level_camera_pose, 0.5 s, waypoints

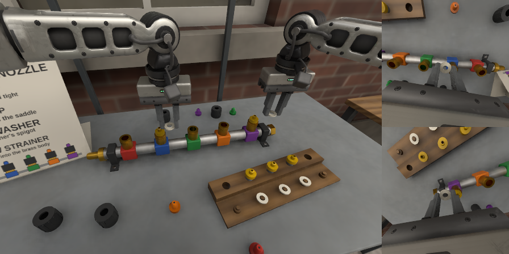R 235 278 398, 0 100 0, -100 0 -7, 25. L -56 276 338, 1 100 0, -100 1 -7, 25. Base. Camera 1246, 0 65 76, 100 0 0
R559570349500600500400500493025 L486569335501600500400501493025 B500500500

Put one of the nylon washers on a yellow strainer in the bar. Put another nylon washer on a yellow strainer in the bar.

R551567357500600501400500493023 L477567343500600501400500493023
